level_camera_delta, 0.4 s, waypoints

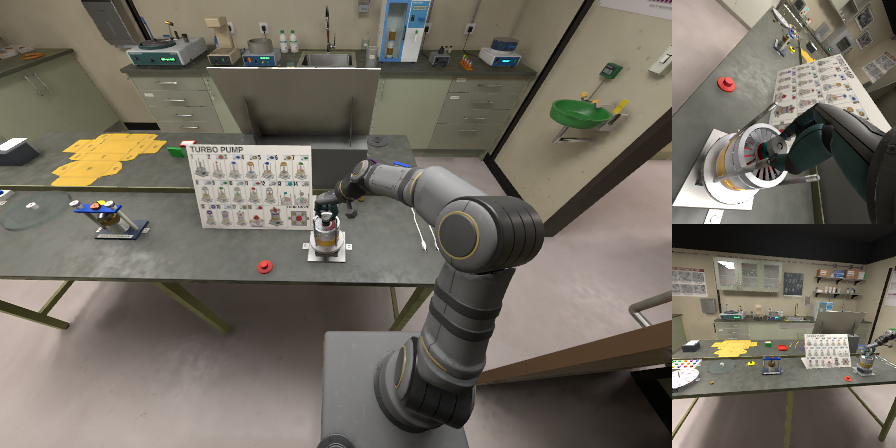R -32 523 467, -4 100 2, -92 -4 39, 12, tips 12 22 104, 13 56 105, 5 37 56. Base. Head 0 50. Camera 688, 0 77 64, 100 0 0

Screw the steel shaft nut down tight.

R501500499501581500488t502504499i500498500m500501497 B500500500
